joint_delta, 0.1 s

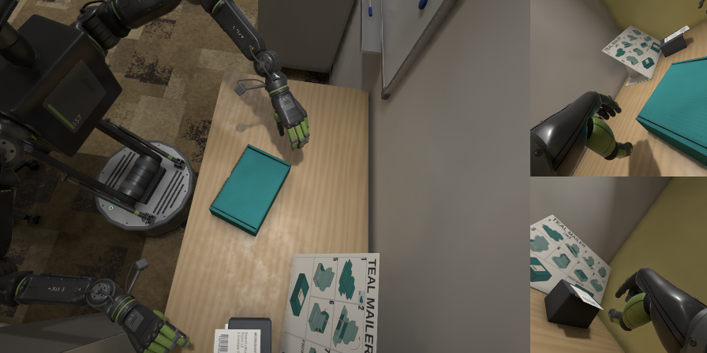R joints 29 62 -32 94 -39 -26 102, 637 -437 916, 87 -13 -48, 48 -5 88, 13, tips 15 27 124, 15 66 125, 6 44 74, -10 40 66, -21 39 59. L joints 119 30 -139 71 -12 18 132, 680 156 933, 26 -21 -94, -75 57 -34, 60, tips 15 -9 124, 21 -84 125, 4 -84 125, -12 -85 121, -27 -83 111. Torso joints 290. Base. Camera 747 -278 1689, -11 36 -93, 93 38 4

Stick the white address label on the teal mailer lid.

R472420563425350548571502t500499500i500501500m500500499r500500500l500500500 L500500500500500500500501t500500500i500500500m500500500r500501500l499497498
